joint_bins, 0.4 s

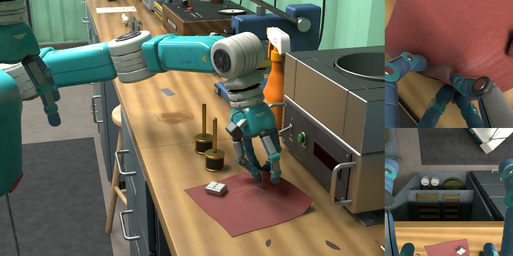R joints 136 39 -83 67 127 -107 -28, 455 -65 1086, 0 0 -100, 0 100 0, 126, tips 0 -73 123, 72 0 123, 0 72 123, -72 0 123. L joints 108 36 -80 33 -84 85 -107, 707 244 913, 27 -1 -96, -58 -80 -16, 0, tips 0 10 125, 40 0 123, 0 -1 118, -17 0 123. Torso joints 249. Camera 1034 -528 1345, -48 79 -38, 85 52 -1

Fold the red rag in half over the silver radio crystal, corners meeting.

128 128 128 128 128 128 128 255 128 128 128 128 128 128 128 128 128 128 128 128 130 128 127 126 129 134 130 0 128 128 128 128 128 128 128 128 128 128 128 128 128
